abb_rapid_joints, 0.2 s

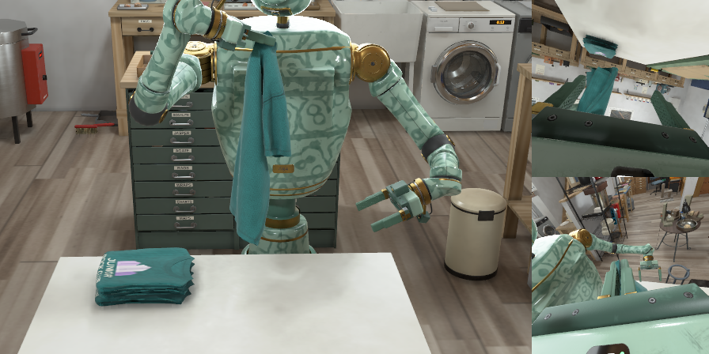R joints 83 21 -24 91 159 -112 12, 396 -54 1425, -31 89 -33, 95 32 -1, 4. L joints 15 40 -12 98 130 -86 -47, 433 194 997, 14 -92 -37, 99 16 -1, 110. Torso joints 404. Base. Camera 2116 -125 1803, -92 4 -38, 4 100 1
T_ROB_R: MoveAbsJ [82.6,20.8,-24.5,90.7,159.3,-112.5,12.0], vmax, fine, tool0;
T_ROB_R: g_MoveTo 4.5;
T_ROB_L: MoveAbsJ [14.7,40.1,-11.9,98.3,129.9,-85.5,-46.9], vmax, fine, tool0;
T_ROB_L: g_MoveTo 110.0;
Set_torso [404.2];
Set_base [0.0,0.0,0.0];

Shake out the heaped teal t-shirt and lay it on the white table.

T_ROB_R: MoveAbsJ [83.4,20.5,-25.3,88.6,162.9,-114.7,11.0], vmax, fine, tool0;
T_ROB_R: g_MoveTo 3.4;
T_ROB_L: MoveAbsJ [15.1,39.4,-12.6,97.6,128.8,-85.3,-47.2], vmax, fine, tool0;
Set_base [0.1,-0.1,0.0];
